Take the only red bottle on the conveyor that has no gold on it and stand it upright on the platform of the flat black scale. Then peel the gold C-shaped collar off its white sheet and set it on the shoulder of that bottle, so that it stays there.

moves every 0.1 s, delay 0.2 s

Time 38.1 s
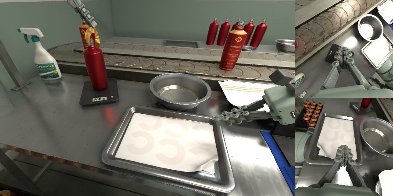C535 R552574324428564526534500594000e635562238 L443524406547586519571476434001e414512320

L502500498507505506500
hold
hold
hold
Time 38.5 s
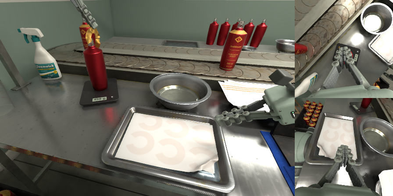C535 R552574324428564526534500594000e635562238 L444524405538589525566493425001e409514318

hold
hold
hold
L505502498507500499500
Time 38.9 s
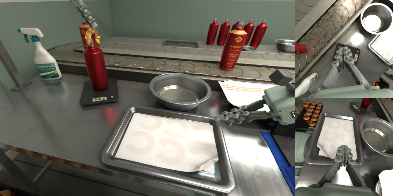C535 R552574324428564526534500594000e635562238 L444524405538589525566492425001e409514318

L509504495514500499500
L509505492517500499500
L509504491517501499500
L507504492516502501500
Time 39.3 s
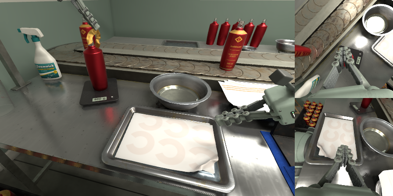C535 R552574324428564526534500594000e636562238 L446526404539585537566502425001e402519315

R500500500 L505504492516502503500
L503504492516502504500
L502504492516502505500
L501504493515502506500
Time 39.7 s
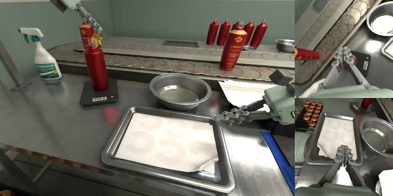C535 R552574324428564526534500594000e635562238 L449528401536574556564524427001e390527306

L501504493514502506500
L501505493514503506500
L500505493515503507500
L500505493515503507500
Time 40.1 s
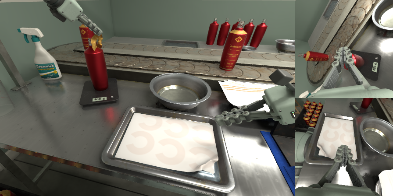C535 R552574324428564526534500594000e635562238 L450530398532563571559546434001e382531298

L500505492515504507500
L499505492514505507500
L498505492513505507500
L495506492512507508500
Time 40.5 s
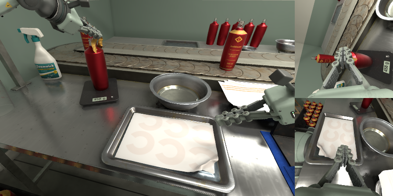C535 R552574324428564526534500594000e635562238 L450532394529548582549566444001e376534290

L493507492510508508500
L494504495506505504500
L498502499502502501500
hold
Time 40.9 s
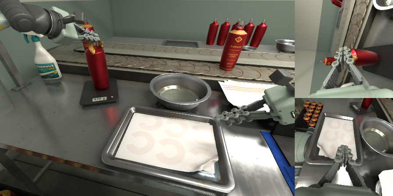C535 R552574324428564526534500594000e636562238 L447534391533537587536580452001e370534279

L500500500
hold
hold
hold
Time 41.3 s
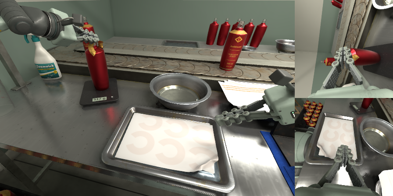C535 R552574324428564526534500594000e635562238 L447535391533537587535580452001e370534279

hold
hold
hold
L499501501494504503500
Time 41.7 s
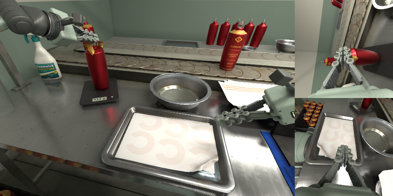C535 R552574324428564526534500594000e635562238 L447535391533537587536580452001e370534279

L497501501489509505500
L497499500488511507500
L498500500488511508500
Re500499500 L498500501488511509500e511493519
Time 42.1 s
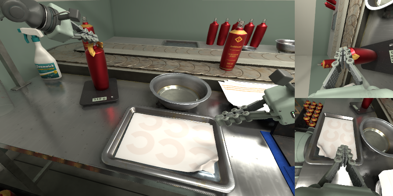C535 R552574324428564526534500594000e635562238 L446535391538548579527576441001e371534281

L498500501489512509500
L499499500490512510500
L499501500491511511500
L499500500491511512500
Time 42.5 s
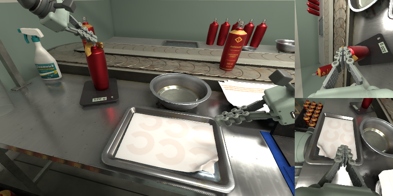C535 R552574324428564526534500594000e636562238 L445535391544568559503565424001e377531291

L498501501492511512500
L499501501493511512500
L499501501494511513500
L499500500495511514500
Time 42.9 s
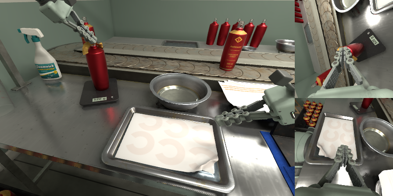C535 R552574324428564526534500594000e635562238 L445535391540580544481554418001e382528299

L499501500496512514500
L499501500497512513500
L499501500497512513500
L500501500498512514500
